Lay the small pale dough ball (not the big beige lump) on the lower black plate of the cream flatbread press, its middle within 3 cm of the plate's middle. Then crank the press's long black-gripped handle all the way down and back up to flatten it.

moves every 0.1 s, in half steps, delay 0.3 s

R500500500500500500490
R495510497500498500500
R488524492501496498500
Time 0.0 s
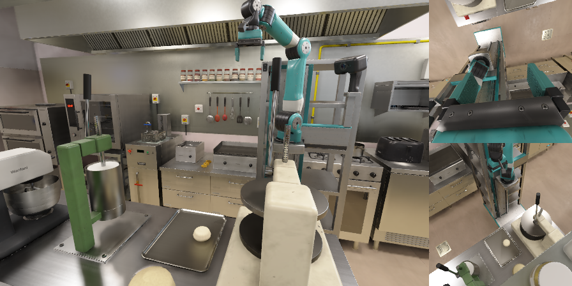C514 R539468489500600500405500531094e602450520

R477546485501492498500
R466568478501488498500
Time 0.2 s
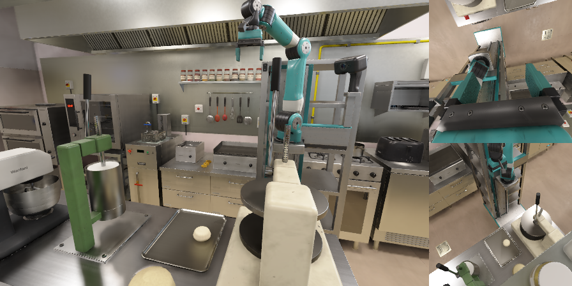C514 R539468489499600500405499531084e602450520

R460586474501486498500
R456594472502486497500
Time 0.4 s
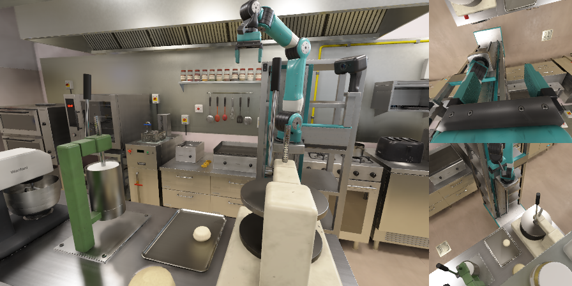C514 R537471488500600500404500529084e602450520

R455596470499484497500
R456596472499484497500
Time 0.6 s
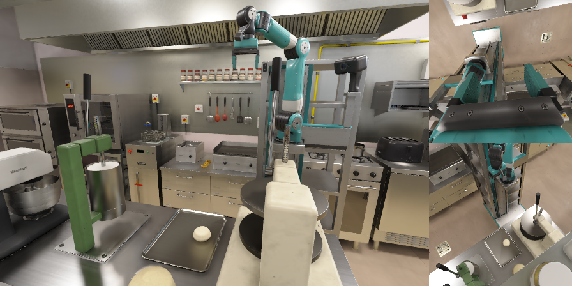C514 R533479486501600501403501524084e600450519

R458596473500484500500
R458596473500484500500
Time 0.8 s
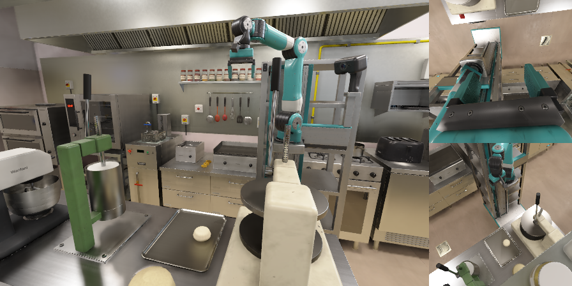C514 R529489483502600502402502519084e597450517

R460596474500484500500
R460598474498484499500
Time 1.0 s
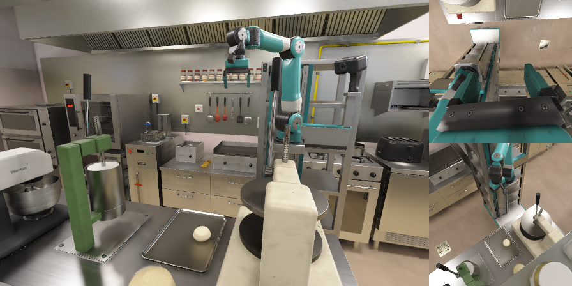C514 R524499480503600501401503513084e593450515

R461598472497484501500
R460596474497486501500
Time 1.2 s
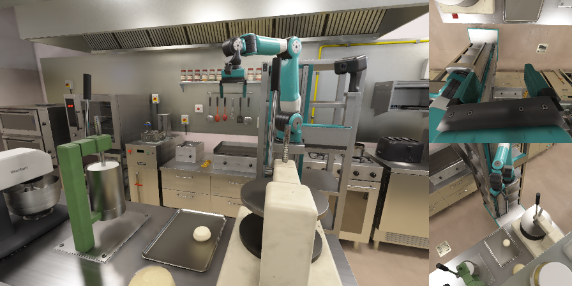C514 R520509477503600502400503507084e588451513

R461600472496484499500
R461600472494484498500
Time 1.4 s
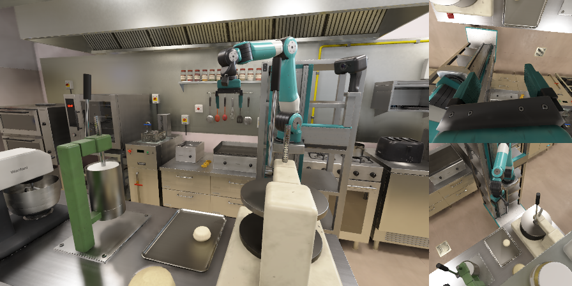C514 R516519474504600501400504502084e582452510

R463600473489486498500
R463598473488486497500
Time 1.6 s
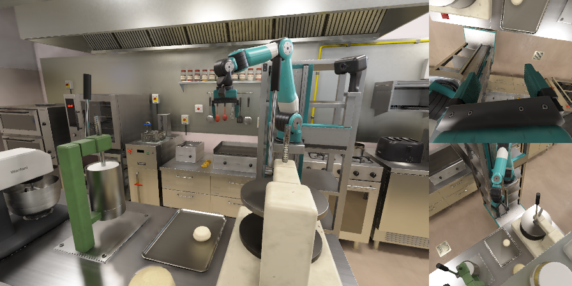C514 R511530471504600501400504496084e576454506

R465598473488486497500
R466598471486486496500
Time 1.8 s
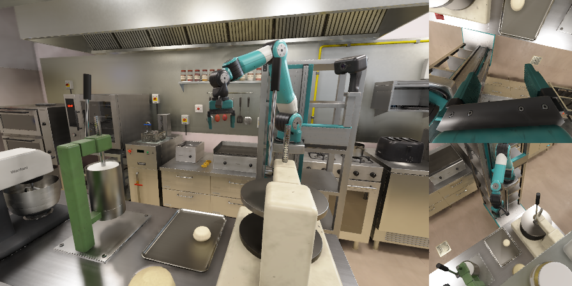C514 R507540468505600498401505490084e569456503

R466598471486486493500
R465600473483486494500
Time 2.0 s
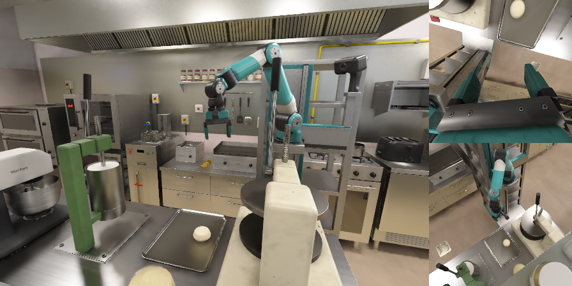C514 R503551465507600494401506485084e561460500

R466602471483488494500
R468600472481488492500
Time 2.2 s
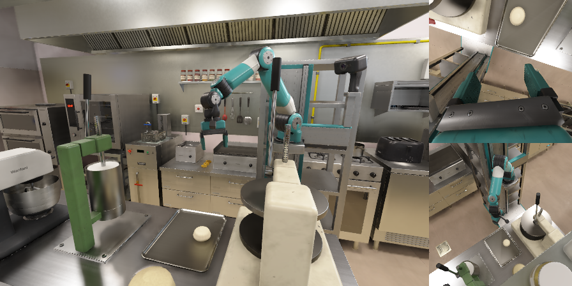C514 R500561462509599490402507480084e554465497

R469602470481488492500
R470600473480488494500
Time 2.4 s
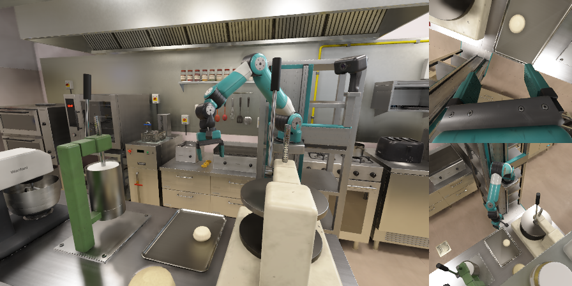C514 R497572460512598484404508475084e545471495

R473600473479490496500
R471602474477490495500
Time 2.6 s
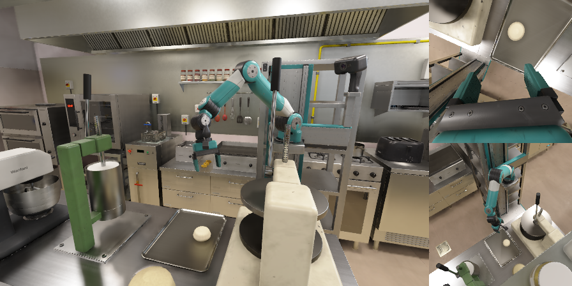C514 R493582456516596479405509470084e537479494

R473602475477490495500
R474604474478490497500
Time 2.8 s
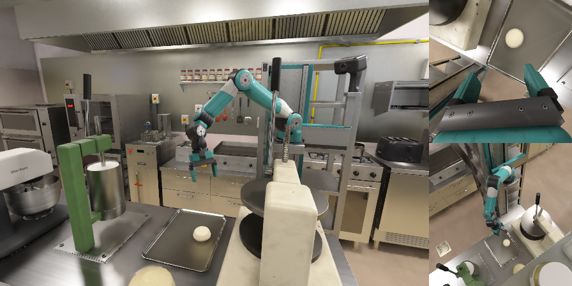C514 R491590454518595474406509466084e530488493

R476600475478490497500
R479596477478490500500
